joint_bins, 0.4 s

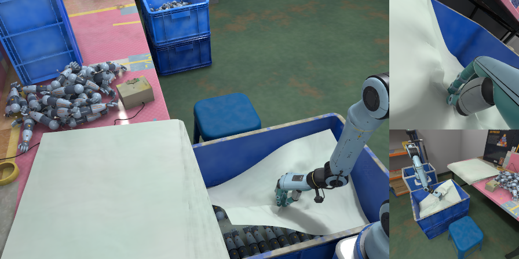R joints 1 -9 89 91 116 42 -161, 634 142 453, 1 19 -98, 65 74 15, 0, tips 19 49 146, 25 64 150, 3 56 149, -14 56 142, -33 60 130. Camera -113 587 1654, 72 -12 -68, -24 -97 -8

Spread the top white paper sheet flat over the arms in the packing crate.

128 173 120 114 148 139 101 0 128 128 128 128 128 128 128 128 128 128 128 128 128 128 128
